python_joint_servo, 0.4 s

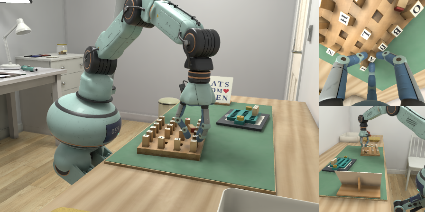R joints 39 43 59 7 69 -53, 486 -392 61, 0 0 -100, 98 22 0, 25, tips 0 -20 146, 18 10 147, -17 10 147. Torso joints 155. Base. Camera 652 -1195 345, -31 92 -24, 94 33 3
arm.servo_j([0.673, 0.750, 1.034, 0.129, 1.206, -0.927])
arm.gripper.move(0.025)
arm.move_thumb(0.000, -0.020, 0.146)
arm.move_index(0.018, 0.010, 0.147)
arm.move_middle(-0.017, 0.010, 0.147)
torso.move(0.155)
base.move(0.000, 0.000, 0.000)

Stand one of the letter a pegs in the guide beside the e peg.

arm.servo_j([0.672, 0.751, 1.032, 0.129, 1.206, -0.925])
arm.gripper.move(0.018)
arm.move_thumb(0.000, -0.018, 0.146)
arm.move_index(0.015, 0.008, 0.146)
arm.move_middle(-0.014, 0.008, 0.146)
